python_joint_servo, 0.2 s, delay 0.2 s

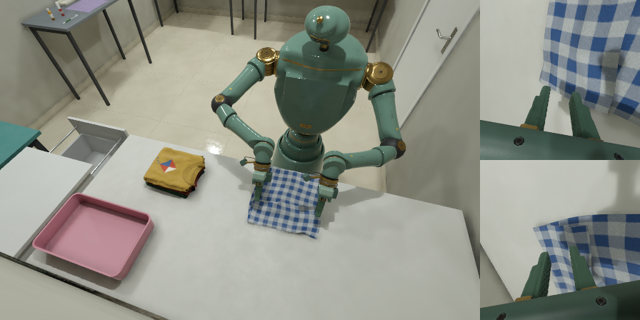R joints 87 30 -89 91 68 -77 0, 644 -121 62, 57 6 -82, -82 -1 -58, 27. L joints 68 26 -63 92 61 -95 -6, 640 124 62, 58 -3 -82, -82 0 -58, 28. Torso joints 262. Base. Camera 1157 1 964, -59 -22 -78, -31 95 -3
right.servo_j([1.511, 0.523, -1.559, 1.589, 1.182, -1.353, 0.007])
right.gripper.move(0.027)
left.servo_j([1.182, 0.451, -1.095, 1.610, 1.064, -1.657, -0.105])
left.gripper.move(0.028)
torso.move(0.262)
base.move(0.000, 0.000, 0.000)

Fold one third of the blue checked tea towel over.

right.servo_j([1.433, 0.699, -1.586, 2.053, 0.968, -1.522, 0.342])
right.gripper.move(0.036)
left.servo_j([1.029, 0.609, -1.120, 2.050, 0.927, -1.771, 0.138])
left.gripper.move(0.036)
